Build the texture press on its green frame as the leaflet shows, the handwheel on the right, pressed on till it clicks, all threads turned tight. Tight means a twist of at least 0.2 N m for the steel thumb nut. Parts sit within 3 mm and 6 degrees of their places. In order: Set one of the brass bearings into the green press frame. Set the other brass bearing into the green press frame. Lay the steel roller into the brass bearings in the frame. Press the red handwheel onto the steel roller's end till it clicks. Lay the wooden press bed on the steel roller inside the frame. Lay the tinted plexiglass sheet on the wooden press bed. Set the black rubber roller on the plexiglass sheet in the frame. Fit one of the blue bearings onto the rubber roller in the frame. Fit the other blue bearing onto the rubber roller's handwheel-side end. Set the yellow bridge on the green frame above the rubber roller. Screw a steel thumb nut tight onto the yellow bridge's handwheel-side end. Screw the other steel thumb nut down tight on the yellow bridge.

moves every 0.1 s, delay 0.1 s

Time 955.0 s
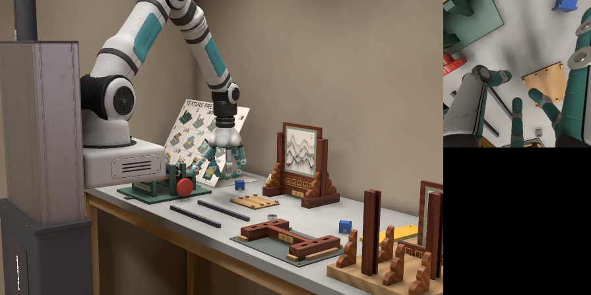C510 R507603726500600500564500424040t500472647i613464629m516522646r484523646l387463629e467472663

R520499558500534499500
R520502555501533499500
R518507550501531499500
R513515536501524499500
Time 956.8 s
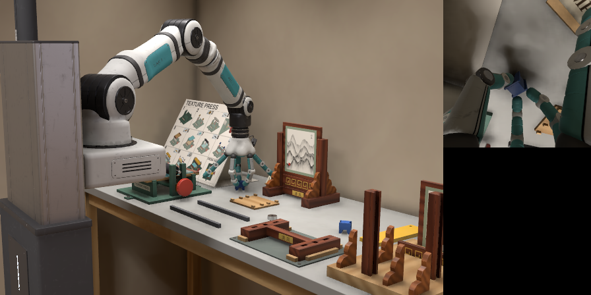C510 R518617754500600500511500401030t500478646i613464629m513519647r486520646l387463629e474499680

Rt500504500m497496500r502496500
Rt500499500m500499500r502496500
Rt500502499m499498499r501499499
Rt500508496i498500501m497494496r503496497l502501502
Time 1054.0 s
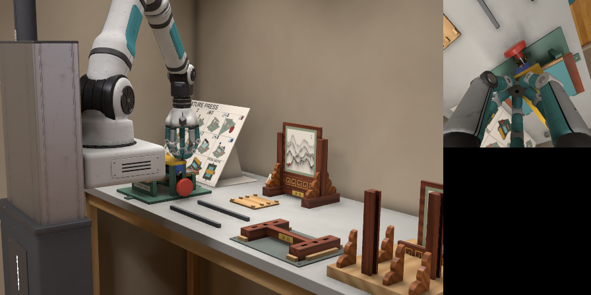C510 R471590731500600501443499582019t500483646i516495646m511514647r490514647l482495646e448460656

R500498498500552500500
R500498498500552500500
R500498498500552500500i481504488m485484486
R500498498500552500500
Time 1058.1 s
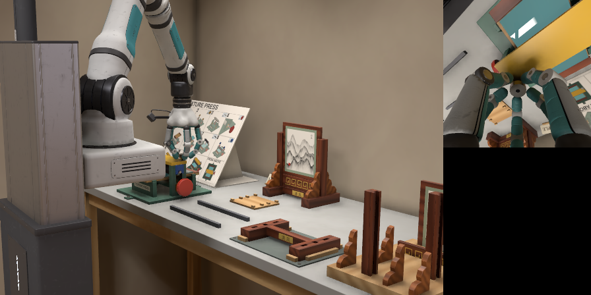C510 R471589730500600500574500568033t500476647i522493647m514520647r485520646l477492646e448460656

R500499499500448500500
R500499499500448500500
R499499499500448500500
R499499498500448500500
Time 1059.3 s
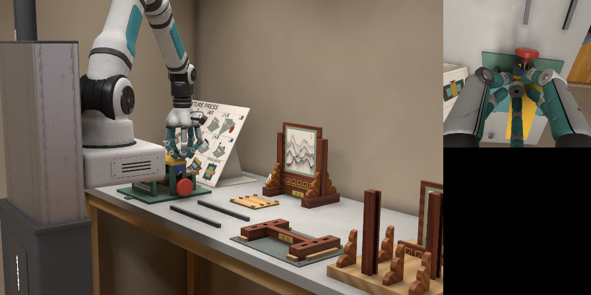C510 R471589731499600500400500507033t500476647i522493647m514520647r485520646l477492646e448461656

R500499499501448500500
R500499498501448500500
R500499498500448500500
R499499499500454500500
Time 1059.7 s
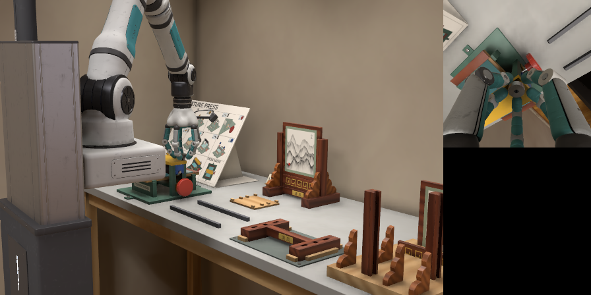C510 R471589730500600500423500436033t500476647i522493647m514520647r485520646l477492646e448461656

R499499499500474500500
R500499499500492500500
hold
hold
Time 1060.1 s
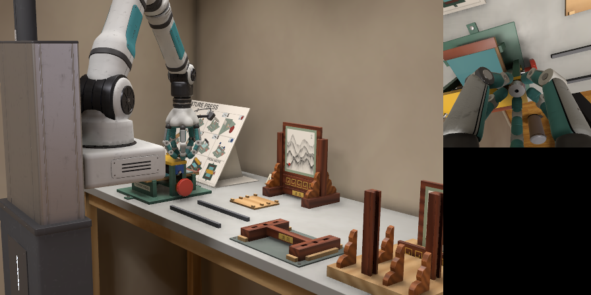C510 R471590731500600500449499414033t500476647i522493647m514520647r485520646l477492646e448461656

Rt500502500i497501500m498498500r501499500l502501500
Rt500505500i494502500m497496500r503496500l504502500
R499499498500502500500m497496500
R499499498500507500500t500505500i494502499m497496500r503496500l505501500
R500499498500524500500t500501500i498500499m497495500r503496500l505501500
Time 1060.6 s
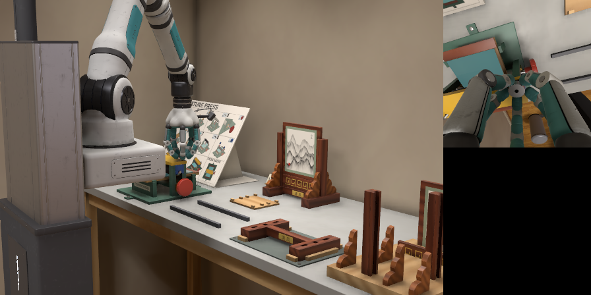C510 R471590731500600499446499416025t500480647i518494648m512516647r488517647l480494647e448461656

R500499498500542500500m497495500r502498500l501500500
R500499498500550500500t500503499i496502498m499498499r501498499l503500499
R500499499500552500500t500509496i488505494m494493494r506492494l511503494
R500499499500552499500t500514493i481508489m489487489r510485490l519505489
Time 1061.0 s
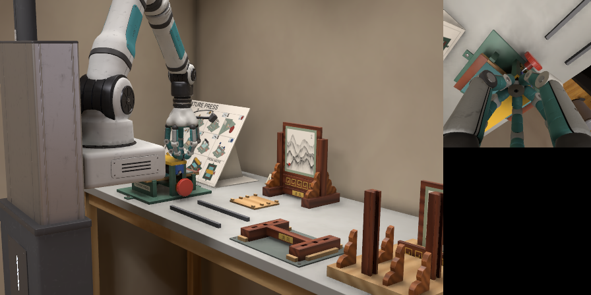C510 R471589730499600500408499461021t500481647i518493647m511514647r489516647l481494647e448461656

R500499499500552499500t500516491i478508486m487483487r512482487l523506486
R500499499500552500500r512482487l522504486
R500498499501552500500i479507487l522503487
R500498499500552500500
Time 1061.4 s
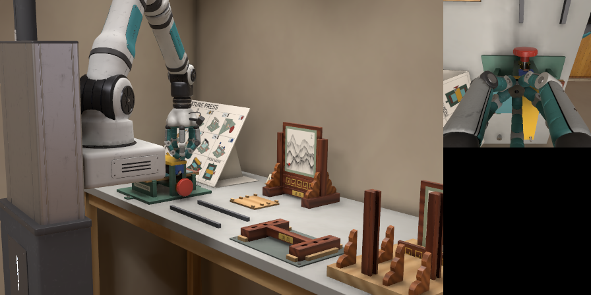C510 R471590731500600500407500536019t500483646i516495647m510513646r489515646l482496646e448461656

R500498498500553500500
R500498498500553500500
R500498498500552500500
R501498498500552500500m486484487l522502487
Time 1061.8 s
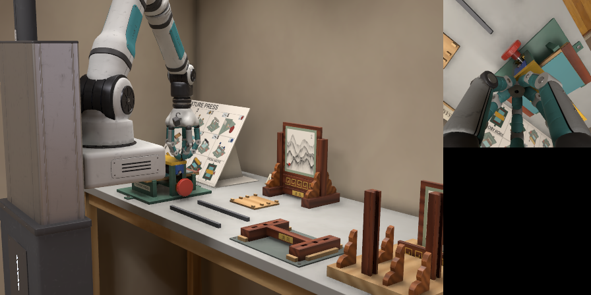C510 R471590731500600500459500591019t500483646i516495647m510513646r489515646l482496646e448461656

R501498498500552500500
R500498498500552500500
R500498498500552500500
R500498498500552500500
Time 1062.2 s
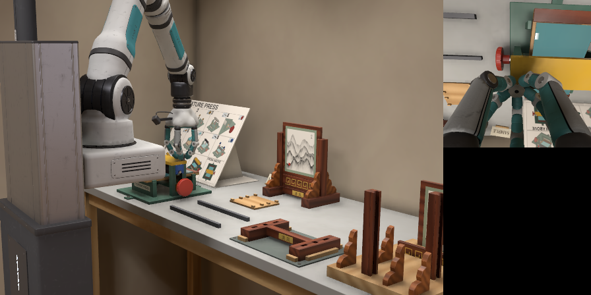C510 R471590731500600500534500594019t500483646i516495647m510513646r489515646l482496646e448461656

R500498497500552500500
R500498497500553500500
R500498497500553500500
R500498497500552500500
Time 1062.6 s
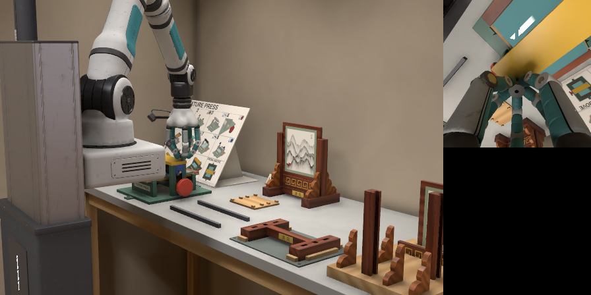C510 R471590731500600500590500543019t500483646i517495647m510513646r489515646l483496646e448461656

R500498497500552500500
R500498497499552500500m485485487r512483488l522501487
R500498497499552500500
R499498497500552500500
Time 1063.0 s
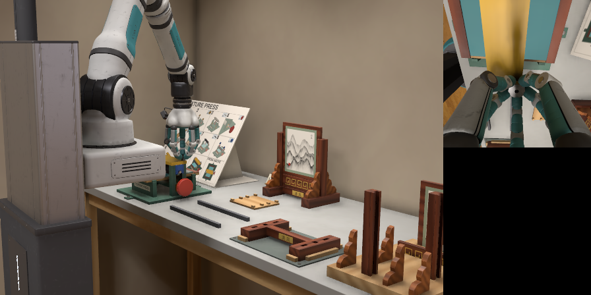C510 R471590731500600500595500468019t500483646i517495647m510513646r489514646l483495646e448461656

R499498497500552500500
R499498498500552500500
R499498498500553500500
R499498498500553500500
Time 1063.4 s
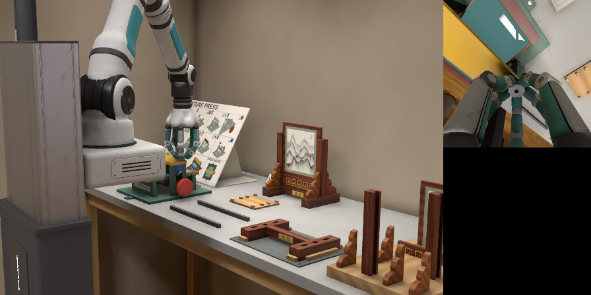C510 R471590731500600500545500411019t500483646i517495647m509513646r489514646l483495646e448461656

R499498498500547500500
R499498498500528500500i478506487m486485488r513484488
R499498498500510500500
hold
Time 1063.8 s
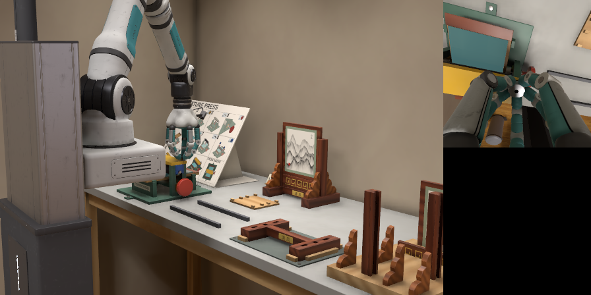C510 R471590731500600500492500400019t500483646i516494647m509513646r489514646l483495646e448461656

hold
Rt500510495i484504492m490489492r509489493l516501492
R499498498500498500500t500503499i495501498m497497498r503497498l505500498
R499498498500497500500t500499500i501500500m500501500r499500500l499500500
R499499499500493500500m500501500
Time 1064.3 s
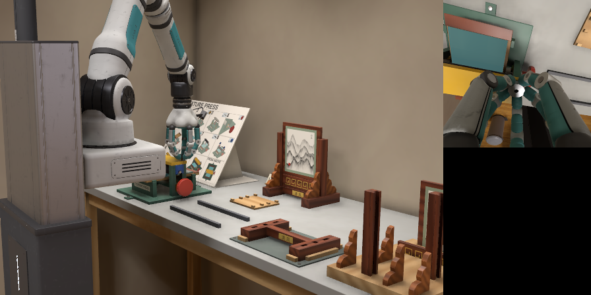C510 R471590731500600500493500400020t500481647i517494647m510514646r489515646l482494647e448461656

R499499499500476500500t500500499r500500499l500500499
R500499499500459500500t500500499i500500499m500501499r500501499l500500499
R500499498500450500500t500497499i502499499m502502499r499503499l497499499
R500499498500448500500t500496499i504498499m503503499r498504500l496499500
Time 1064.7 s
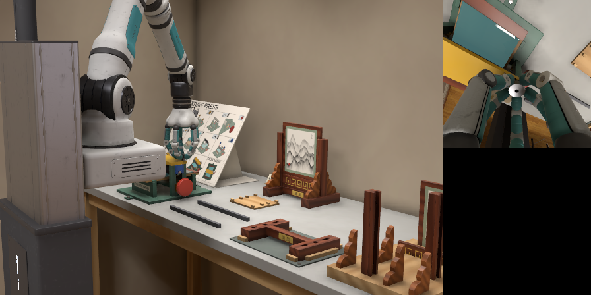C510 R471590731500600500535500406024t500479647i519494647m510516646r488516646l481494646e448461656

R500499499500448500500i503498500m503503500r498503501
R500499499500448500500t500499500i503499500r499501500
R500499499500448500500r500500501
R500498499500448500500i501500500
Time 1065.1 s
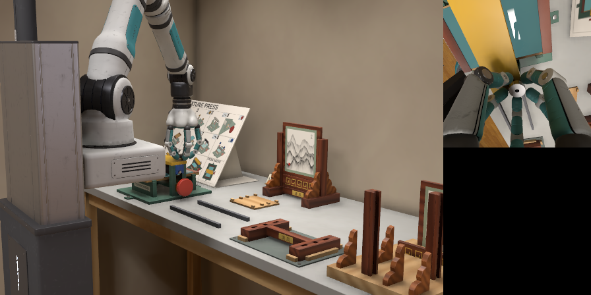C510 R471590731500600500594500466031t500476646i523492646m513519646r486519646l477493646e448461656

R500498499500448500500r500501500
R499499498500447500500
R499499498500447500500
R500499499500448500500
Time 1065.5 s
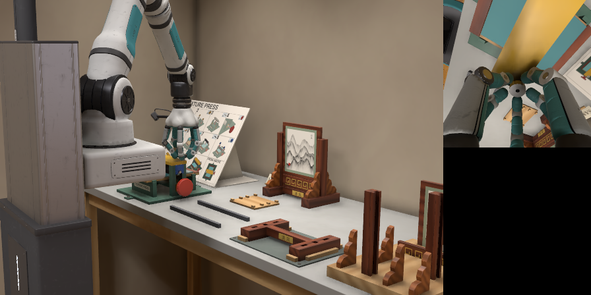C510 R471590730500600500591500542031t500476646i523492646m513519646r486519646l477493646e448461656

R500499499500448500500
R500499499500448500500
R500499498500448500500
R500499498500448500500
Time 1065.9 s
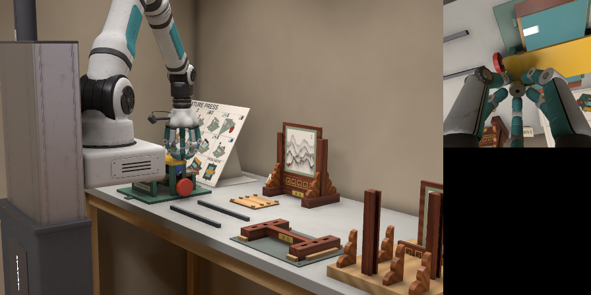C510 R471590731500600500544500590032t500476646i523492646m513519646r486520646l477493646e448461656

R500499499500448500500
R500499499500448500500
R500499499500448500500
R499499499500448500500
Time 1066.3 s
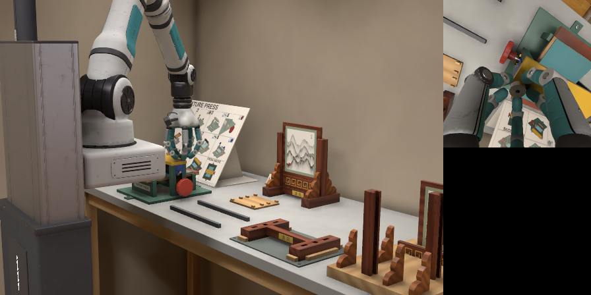C510 R471590731500600500469500595032t500476646i523492646m513519646r486520646l477493646e448461656

R499499499500448500500
R500499498500448500500
R500499498501448500500
R500498499501448500500
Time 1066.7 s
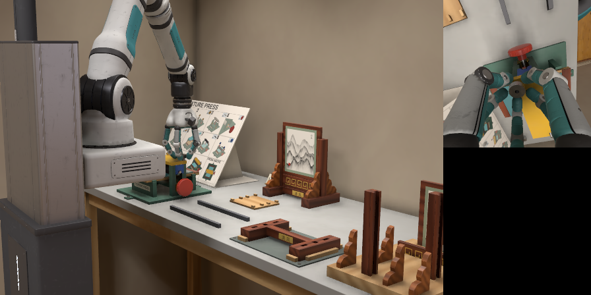C510 R471590730500600500412500547032t500476646i523492646m513519646r486520646l477493646e448461656

R500498499500448500500
R500499499500448500500
R499499498500448500500
R500499498500448500500
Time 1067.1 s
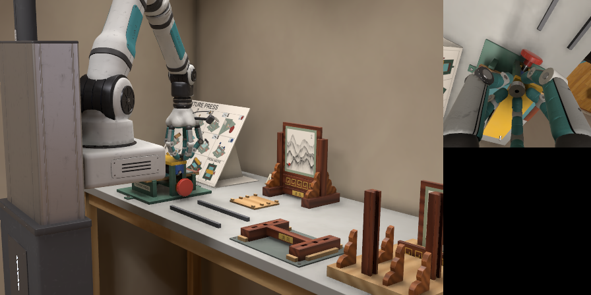C510 R471590731499600500404499472032t500476646i523492646m513519646r486520646l477493646e448461656

R500499499501448500500
R500499499501453500500
R500499498500471500500
hold
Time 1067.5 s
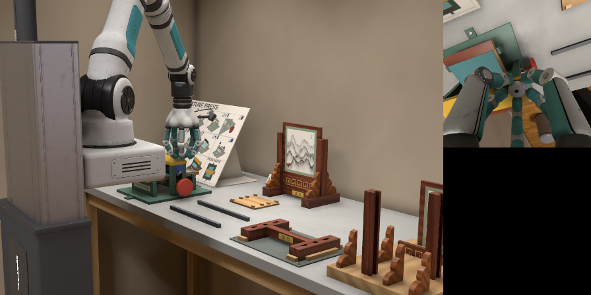C510 R471590731500600500445500416032t500476646i523492646m513519646r486520646l477493646e448461656

hold
Rt500499500l500499500
Rt500503500i497501500m499498500r502498500l503500500
R499499499500501500500i496502500m498497500r502497500l504501500
R499499499500502500500t500504500i495502500m498497500r502497500
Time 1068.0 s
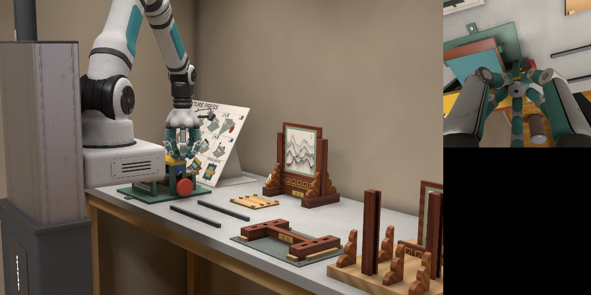C510 R471590730500600500448499415030t500478646i522493647m513518646r487519646l478493646e448461656

R500499499501507500500t500504500i495502500m498497500r502496500l504502500
R500499498501524500500t500502500i495502500m498496500r502496500l504501500
R500499498500541500500t500498500i500500499m498496500r503496500l504501500
R500499499500550500500i500500499m497496500r499500500l500499500
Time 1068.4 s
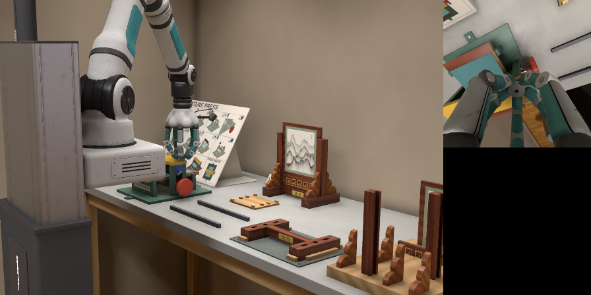C510 R471590731499600500429500430023t500480647i518494647m511515647r488516647l481494647e448461656

R500499499500552500500t500504499i493503497m497496498r503495497l506501497
R500499499500552500500t500511496i485506493m492490493r508488493l514504493
R500499499500552500500t500515493i478508488m488485488r512483488l521506488
R500499499500552500500t500514492i478508486m487484486r513482486l522506486
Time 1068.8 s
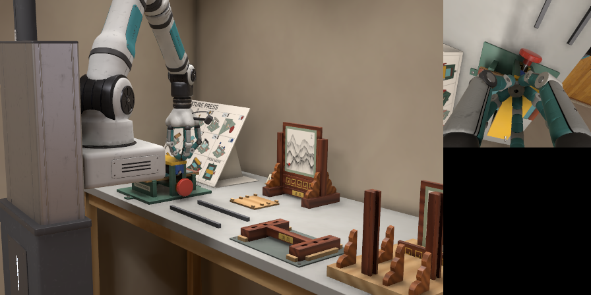C510 R471590730500600500400499509019t500482646i516494647m510513646r489515647l482496647e448461656

R500499499500553500500m488484487r513482487l522505487
R500499499500553500500l522504487
R500498499500552500500l522503487
R500498498500552500500m487485487
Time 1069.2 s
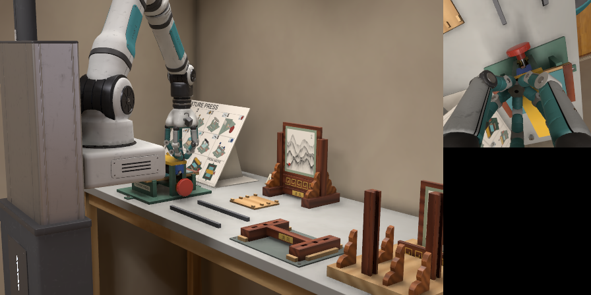C510 R471590731500600500428500569019t500483646i516494647m511513646r490515646l482497646e448461656

R501499498500552500500
R501499498500552500500
R500498498500552500500
R500498498500553500500
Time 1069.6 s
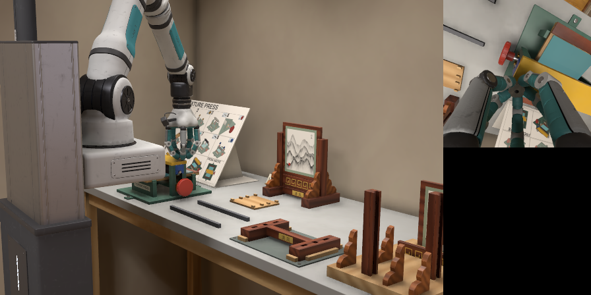C510 R471590731500600500497500600019t500483645i516494647m511513646r490515646l482497646e448461656

R500499498500553500500t500512493i479509486m486485488l522502487
R500499498500552500500
R500498497500552500500
R500498497500552500500
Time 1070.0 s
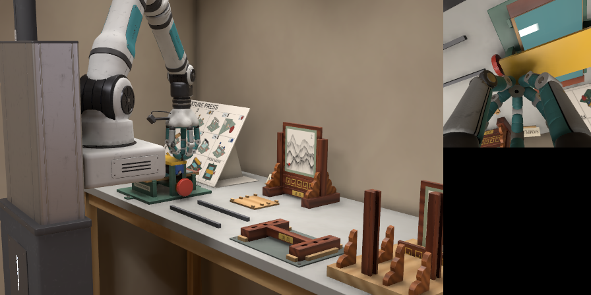C510 R471590731500600500568500574019t500483645i517495647m510513646r490515646l483496646e448461656

R500499497500552500500
R500499497500552500500
R500498497500553500500
R500498497500553500500i478508485m486486488
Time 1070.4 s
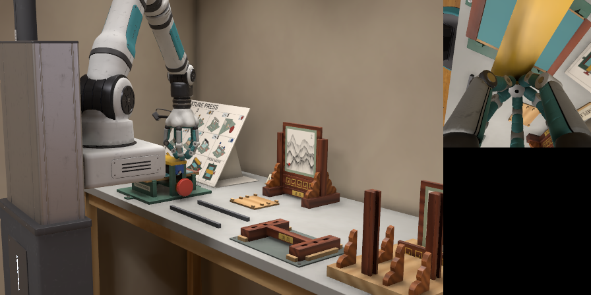C510 R471590731500600500600500506019t500483646i517495647m511513646r490515646l483496646e448461656

R500499497500552500500
R500499497500552500500
R499498497500552500500
R499498498500552500500
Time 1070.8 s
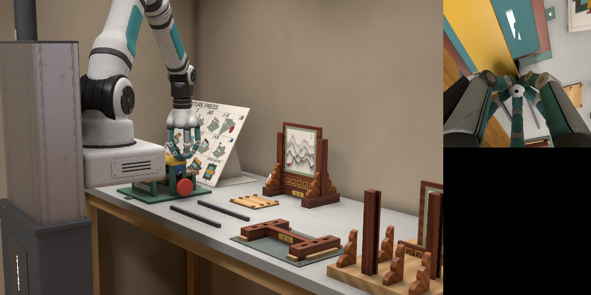C510 R471590731500600500575500434019t500482646i517495646m510513646r490515646l483496646e448461656

R499498498500553500500
R499498498500553500500
R499498498500547500500
R499498498500528500500t500513493m486487489r513484488
